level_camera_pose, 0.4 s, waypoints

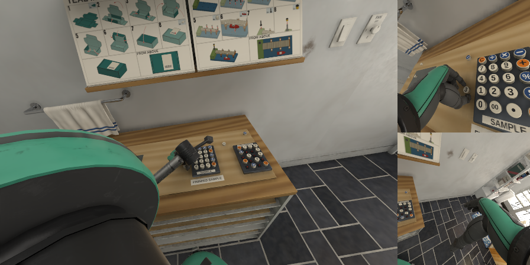R 337 3 170, 0 100 0, 68 0 74, 96, tips 15 -12 123, 21 106 124, 4 106 125, -13 107 122, -28 104 102. L -116 509 373, 1 100 2, 60 1 -80, 12, tips 15 -28 124, 15 -66 126, 6 -44 74, -10 -40 66, -21 -39 60. Base. Head 43 34. Camera 1284, -7 65 76, 99 10 0
R584501292500600500568500574096t500500500i500500500m500500500r500500500l500500500 L471627343501600502560501420012t500500500i500500500m500500500r500500500l500500500 B500500500 E500500

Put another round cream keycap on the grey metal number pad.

R584501293 L471627343501600501560501420005t500496500i501506500
